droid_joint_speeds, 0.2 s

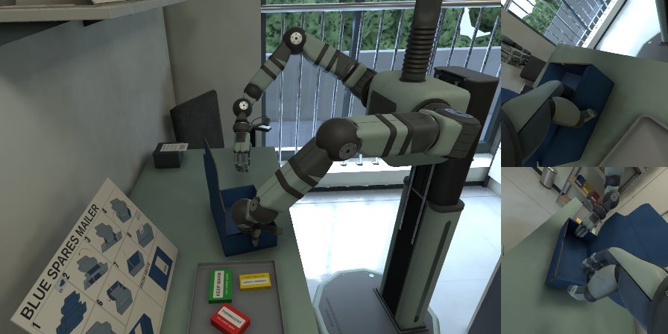R joints 127 20 10 94 -21 -31 -69, 514 -143 149, -9 3 -100, 31 95 0, 35, tips 13 16 105, 17 63 106, 3 63 105, -10 63 102. L joints 102 10 8 66 -34 -44 -88, 524 118 35, -1 0 -100, 24 97 0, 3, tips 14 -32 104, 15 -49 105, 3 -46 105, -10 -42 101. Torso joints 732. Base. Camera 621 853 693, -10 -87 -48, -99 13 -2

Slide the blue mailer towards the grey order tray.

[0.00, 0.00, 0.00, 0.00, 0.00, 0.00, 0.00, 0.57, 0.000, 0.000, 0.000, 0.000, 0.000, 0.000, 0.000, 0.000, 0.000, 0.000, 0.000, 0.000, -0.13, -0.03, 0.05, -0.30, -0.10, -0.34, -0.09, 1.00, 0.000, 0.000, 0.000, 0.000, 0.000, 0.000, 0.000, 0.000, 0.000, -0.006, -0.008, 0.002, 0.000, 0.000, 0.000, 0.00]
